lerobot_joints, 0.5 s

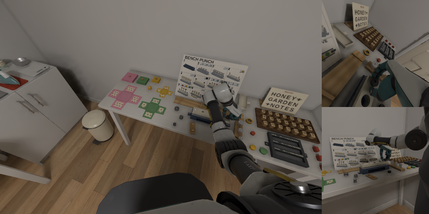R joints 29 20 64 -19 -104 103, 442 -499 882, 0 0 -100, -46 -89 0, 28, tips 14 25 124, 24 67 125, 7 68 125, -10 41 59, -22 40 54. Torso joints 419. Base. Camera 71 -18 1517, 63 -10 -77, -17 -99 0
{"j1.pos": 28.9, "j2.pos": 19.7, "j3.pos": 63.8, "j4.pos": -18.9, "j5.pos": -104.3, "j6.pos": 103.2, "grip.pos": 29, "thumb_x.pos": 13.6, "thumb_y.pos": 24.6, "thumb_z.pos": 123.8, "index_x.pos": 23.6, "index_y.pos": 67.1, "index_z.pos": 125.3, "middle_x.pos": 6.6, "middle_y.pos": 68.3, "middle_z.pos": 125.1, "ring_x.pos": -9.6, "ring_y.pos": 41.2, "ring_z.pos": 58.8, "little_x.pos": -21.8, "little_y.pos": 40.3, "little_z.pos": 53.6, "t1.pos": 418.8, "forward.pos": 0.0, "left.pos": 0.0, "turn_left.pos": 0.0}

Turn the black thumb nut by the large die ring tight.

{"j1.pos": 5.6, "j2.pos": 32.2, "j3.pos": 92.1, "j4.pos": 1.7, "j5.pos": -76.4, "j6.pos": 57.4, "grip.pos": 35, "thumb_x.pos": 15.1, "thumb_y.pos": 22.6, "thumb_z.pos": 124.7, "index_x.pos": 24.2, "index_y.pos": 71.0, "index_z.pos": 125.4, "middle_x.pos": 6.5, "middle_y.pos": 71.6, "middle_z.pos": 125.0, "ring_x.pos": -9.6, "ring_y.pos": 39.6, "ring_z.pos": 63.2, "little_x.pos": -21.9, "little_y.pos": 40.2, "little_z.pos": 57.8, "t1.pos": 418.8, "forward.pos": 0.0, "left.pos": 0.0, "turn_left.pos": 0.0}
